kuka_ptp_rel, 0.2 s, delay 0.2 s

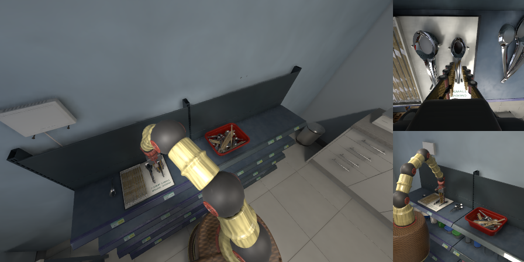R joints -36 38 25 81 -2 40 19, 537 354 43, -5 -7 -100, 32 -95 5, 20. Torso joints 447. Base. Camera 57 183 956, 65 -14 -75, -20 -98 1

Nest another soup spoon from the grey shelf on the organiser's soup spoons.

GRIP(22.3)
